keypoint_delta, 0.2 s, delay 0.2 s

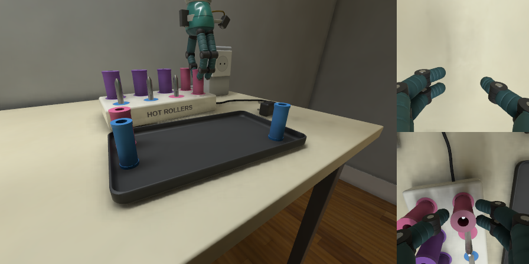R 2 38 471, 1 100 0, 47 0 -88, 34, tips 0 -27 145, 12 24 147, -12 25 146. L -421 -12 62, 2 100 1, -54 0 84, 46, tips 0 32 146, 12 -31 147, -12 -31 147. Base. Head -33 24. Camera 938, 0 41 91, 100 0 0

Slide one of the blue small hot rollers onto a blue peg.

R500492500498500504502500496t500499500i500502500m500502500 L500500500498500504502500496t500500500i500500500m500500500 B500500500
